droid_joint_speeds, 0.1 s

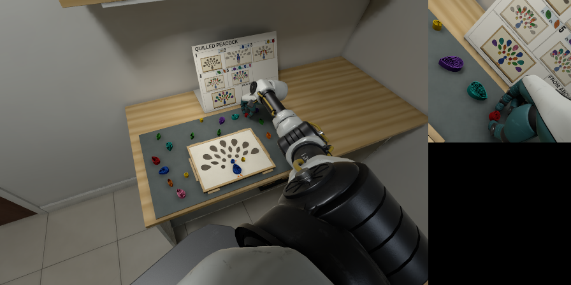R joints 25 45 51 58 -50 -30, 471 -619 27, 0 0 -100, 100 -8 0, 9, tips 15 30 124, 15 64 125, 6 44 74, -10 40 66, -21 39 60. Torso joints 386. Base. Head -40 52. Camera 56 -55 700, 45 -40 -80, -65 -76 1

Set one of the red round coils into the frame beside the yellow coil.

[0.00, 0.00, 0.00, 0.00, 0.00, 0.00, 0.95, 0.001, 0.021, 0.000, 0.006, -0.015, 0.000, 0.000, 0.000, 0.000, 0.000, 0.000, 0.000, 0.000, 0.000, 0.000, 0.000, 0.000, 0.000, 0.00, 0.00, 0.00]
